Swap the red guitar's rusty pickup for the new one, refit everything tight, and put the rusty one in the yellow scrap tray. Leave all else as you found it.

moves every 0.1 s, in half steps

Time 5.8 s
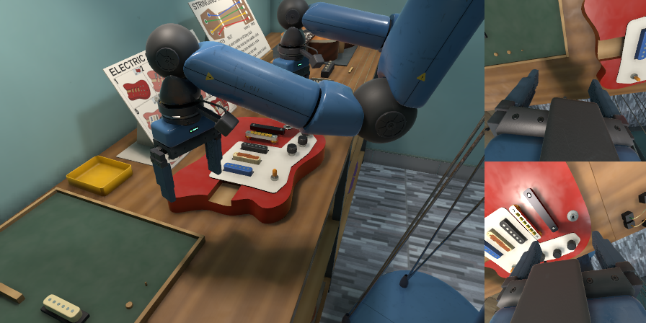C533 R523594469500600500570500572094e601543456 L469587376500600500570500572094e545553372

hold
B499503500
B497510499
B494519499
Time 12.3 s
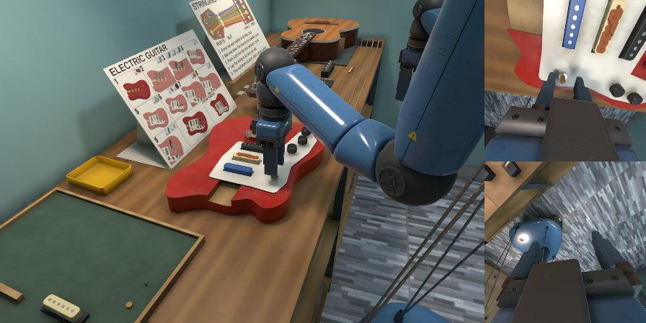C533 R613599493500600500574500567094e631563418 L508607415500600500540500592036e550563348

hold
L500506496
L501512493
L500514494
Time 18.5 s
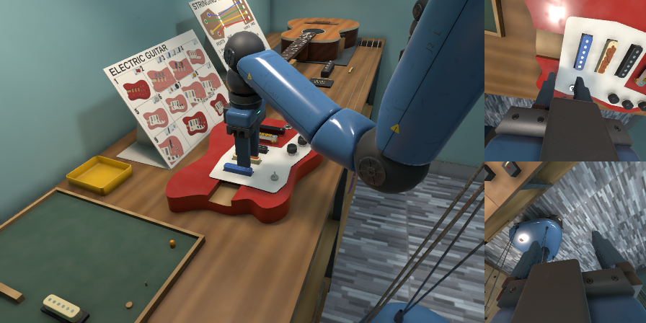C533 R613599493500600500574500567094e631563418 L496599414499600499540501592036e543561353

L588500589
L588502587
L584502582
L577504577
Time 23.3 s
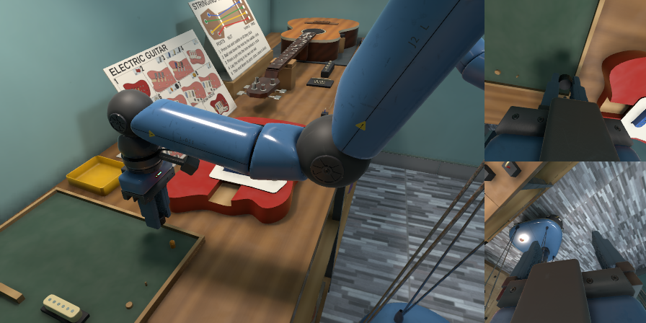C533 R613599493500600500574500567094e631563418 L447614379501600500540500592024e522556351

L487558490
L498540501
L501522502
L501510502
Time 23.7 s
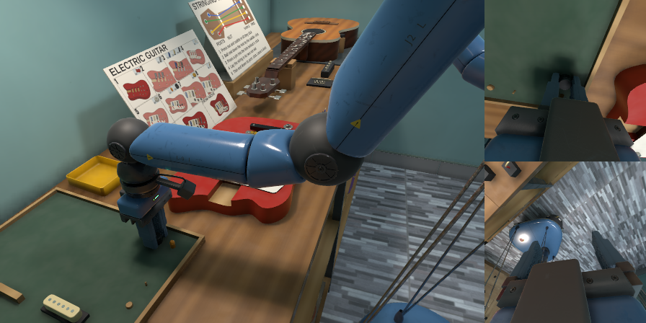C533 R613600493500600500574500567094e631563418 L446623377500600500540500592024e520555351

hold
hold
hold
L500506500500500500514
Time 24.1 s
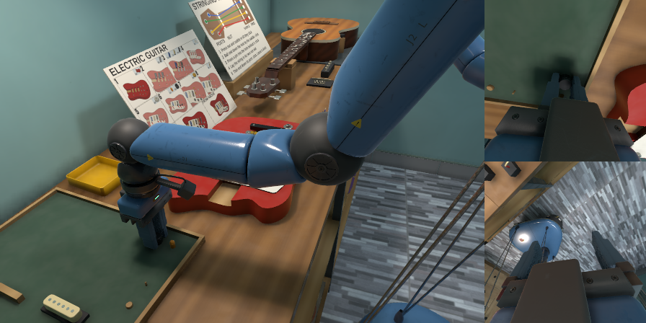C533 R613600493500600500574500567094e631563418 L446623377500600500540500592024e520555351

L500506500500500500512
hold
hold
hold
hold
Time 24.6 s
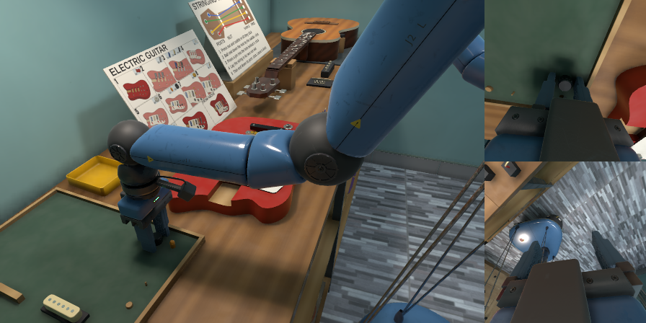C533 R613600493500600500574500567094e631563418 L445624377500600500540500592036e520555351

hold
hold
hold
hold
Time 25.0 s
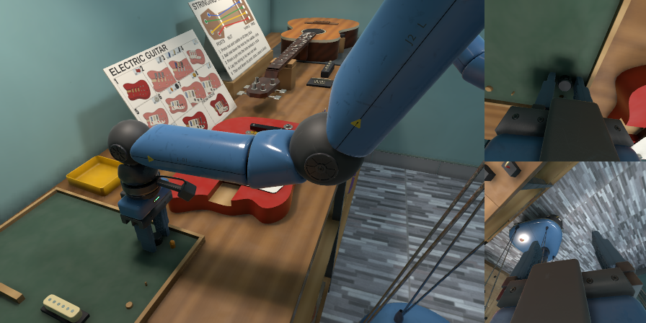C533 R613600493500600500574500567094e631563418 L446624377500600500540500592036e520555351

L501498502
hold
hold
hold
L500488500
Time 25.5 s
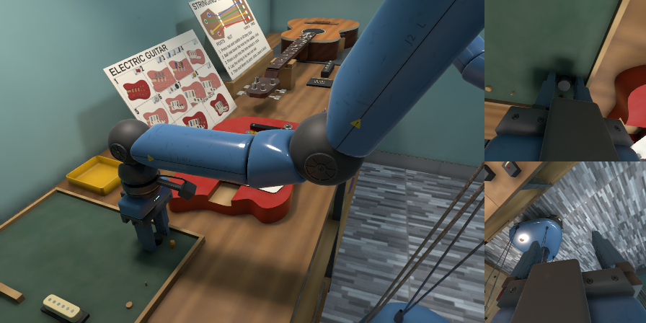C533 R613600493500600500574500567094e631563418 L446624378500600500540500592036e520555351

L502472499
L505450502
L513432510
L534420529
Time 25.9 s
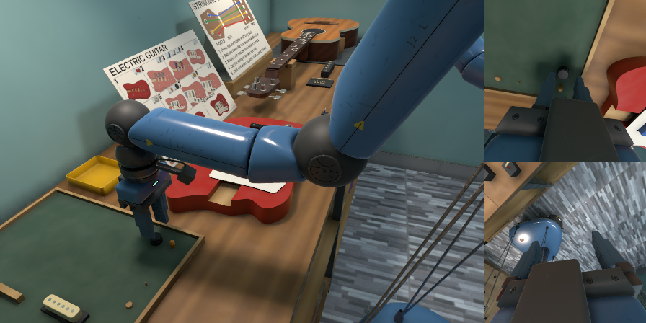C533 R613600493500600500574500567094e631563418 L447613379500600500540500592036e522556351

L557420550
L577438566
L589462576
L594482581
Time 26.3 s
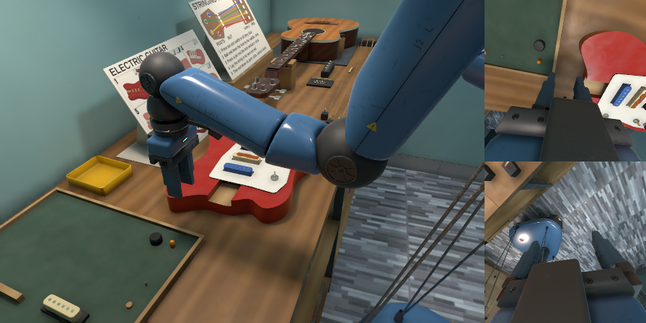C533 R613600493500600500574500567094e631563418 L460600390499600500540500592036e530559353

L594494582501500497500
L596500582
L596502582
L596502582
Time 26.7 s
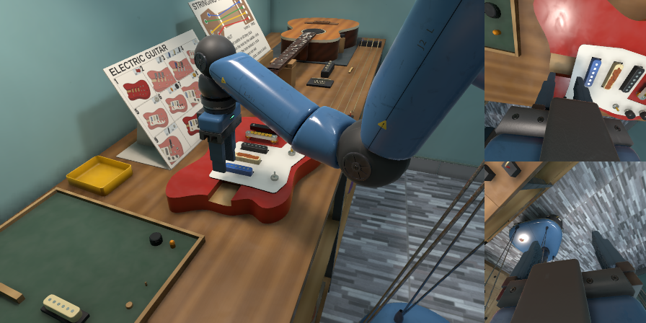C533 R613600493500600500574500567094e631563418 L483599410500600500539500592036e538560356

L597500583
L597500583
L596500582
L596500582
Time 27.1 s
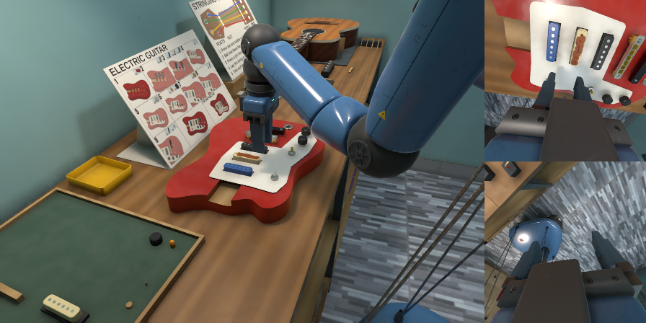C533 R613600493500600500574500567094e631563418 L504599428500600500540500592036e543560361

L594500582
L592500581
L586504573
L563512554
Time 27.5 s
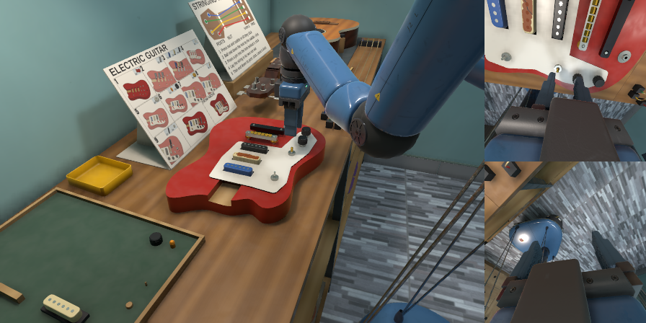C533 R613600493500600500574500567094e631563418 L524599445500600500540500592036e547557370

L537516532
L517512515
L506504504
hold
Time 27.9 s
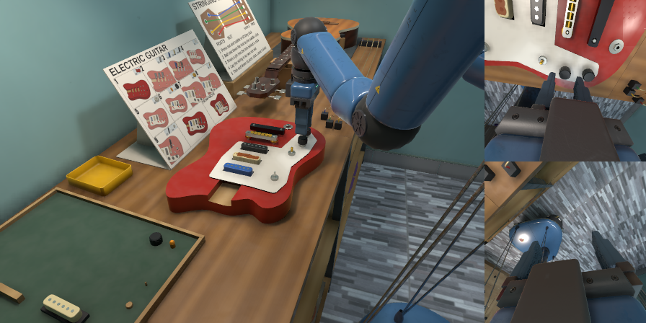C533 R613600493500600500574500567094e631563418 L529602449500600500539500592036e548556373

hold
L500514500
L500528500
L500530500
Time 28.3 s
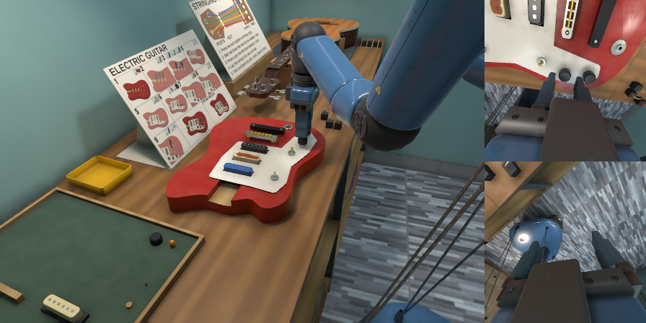C533 R613600493500600500574500567094e631563418 L529605450500600500540500592036e548557372

L500528500
L499522498
L499516498
L500508500
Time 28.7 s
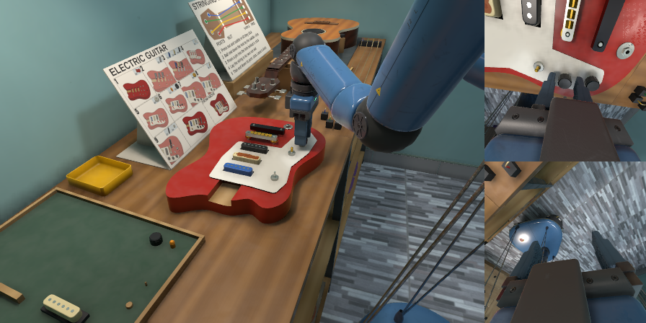C533 R613600493500600500574500567094e631563418 L529610449500600500540500592036e548557372

hold
hold
L500500500500500500464
hold
hold
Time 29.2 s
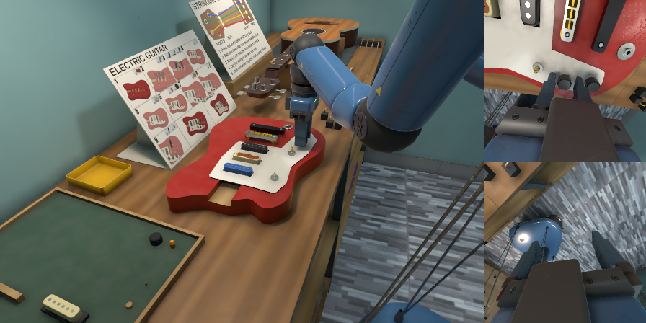C533 R613600493500600500574500567094e631563418 L529610450500600500540500592028e548557372

hold
hold
hold
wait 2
L500492500
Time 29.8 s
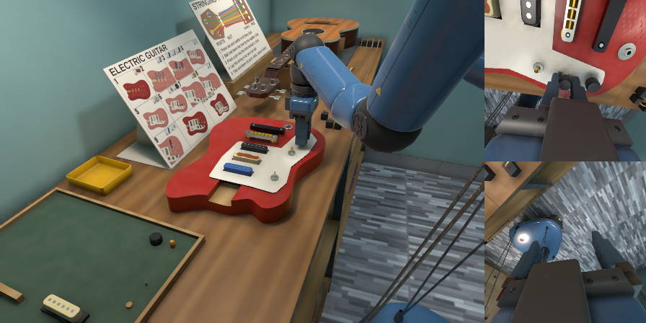C533 R613600493500600500574500567094e631563418 L529610449500600500540500592024e548557372

L500484500
L502472499
L496464495
L471466477
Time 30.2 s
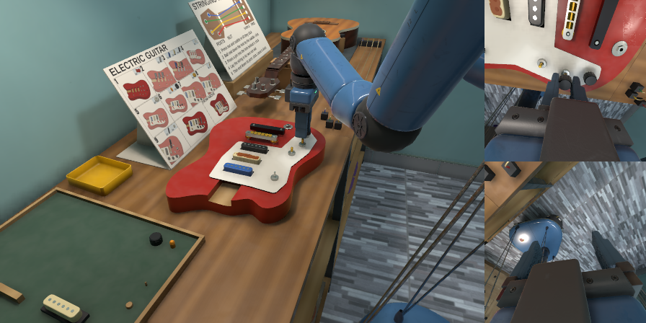C533 R613600493500600500574500567094e631563418 L529605449500600501540499592024e548557372

L441474457
L417484439
L404490429
L401496426
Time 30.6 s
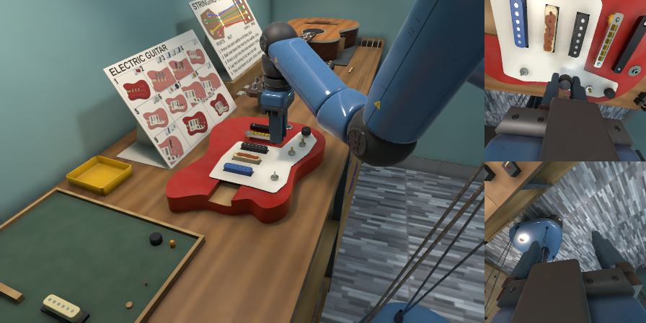C533 R613600493500600500574500567094e631563418 L512601437501600501540499592024e544559365

L399498427
L400500424
L398500425
L399500427
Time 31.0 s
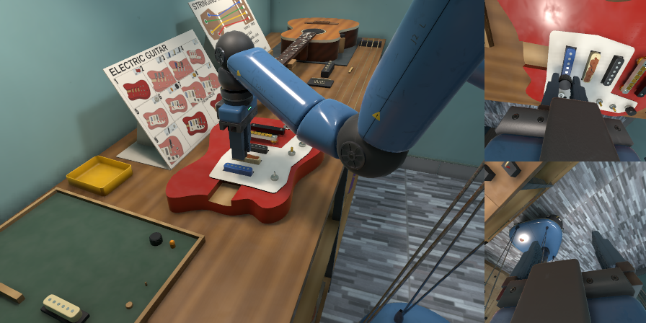C533 R613600493500600500574500567094e631563418 L487600418501600501540499592024e539559360

L399500427
L396500426
L398502425
L398502425
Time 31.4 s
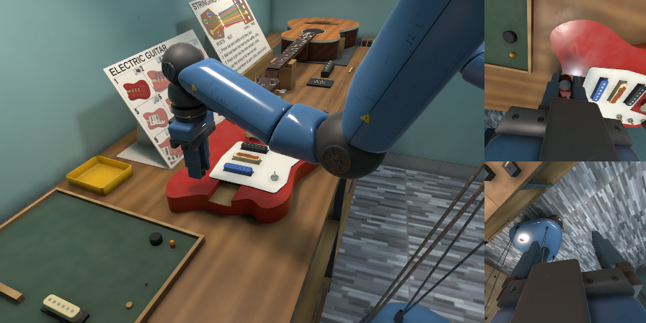C533 R613600493500600500574500567094e631563418 L465601402501600501540499592024e530558357

L399504427
L399516429
L403532432
L417558441
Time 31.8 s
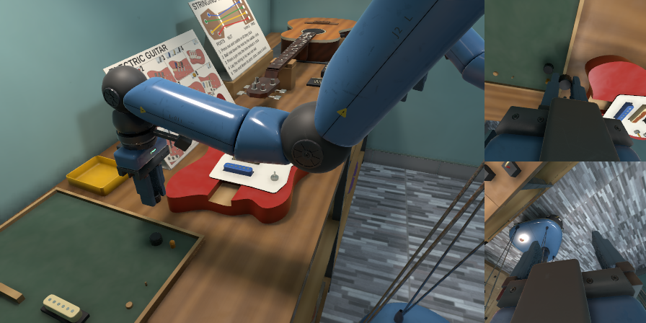C533 R613600493500600500574500567094e631563418 L443606386501600501539499592024e518553355

L436578455
L463576474
L485560491
L497542499
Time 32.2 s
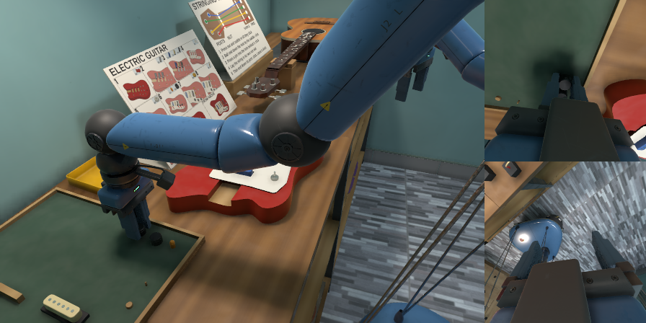C533 R613600493500600500574500567094e631563418 L436622381501600500540499592024e511550354

L500522500
L500510500
hold
hold
hold
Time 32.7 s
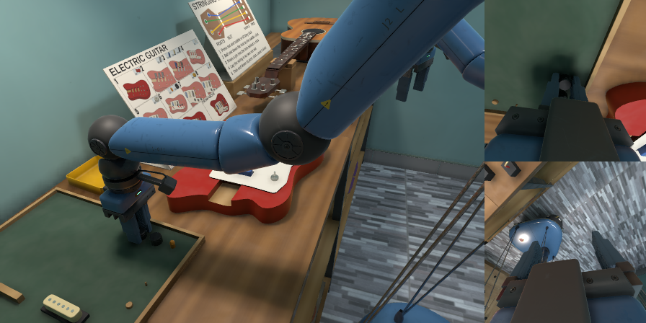C533 R613600493500600500574500567094e631563418 L436623381500600500540500592024e510549355

L501504502500500500515
L501504502500500500512
hold
hold
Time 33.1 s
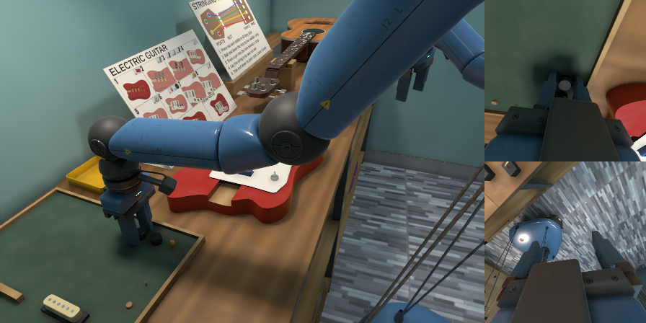C533 R613600493500600500574500567094e631563418 L436624381500600500540500592039e510549355

hold
hold
hold
hold
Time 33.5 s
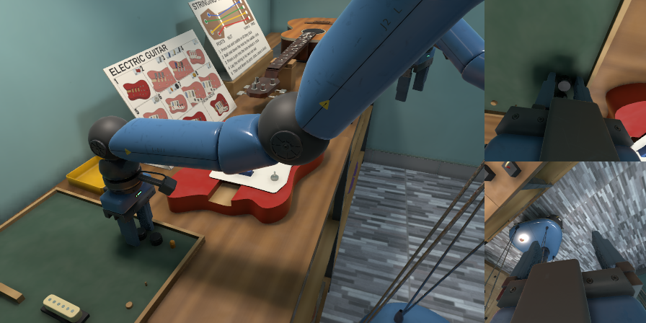C533 R613600493500600500574500567094e631563418 L436624381500600500540500592036e510549355

L500488500
L500472500
L503450503
L513430510
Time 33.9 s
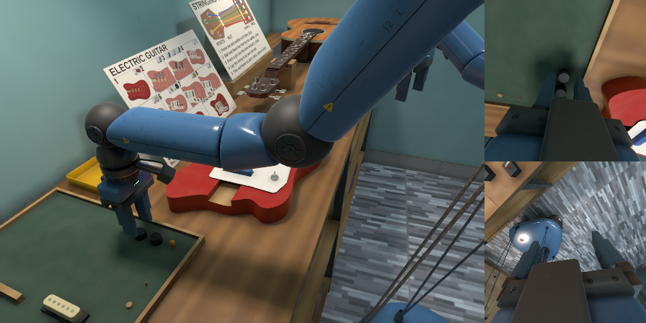C533 R613600493500600500574500567094e631563418 L437617382500600500540500592036e511550354

L536418529
L561420549
L580440564
L591464575
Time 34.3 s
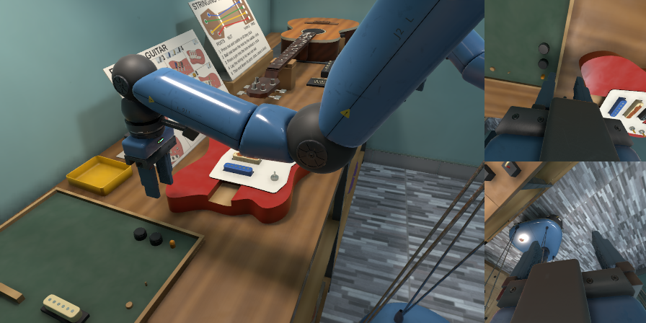C533 R613600493500600500574500567094e631563418 L451600393500600500539500592036e520554356

L595484580
L598494581
L600500580
L599500583
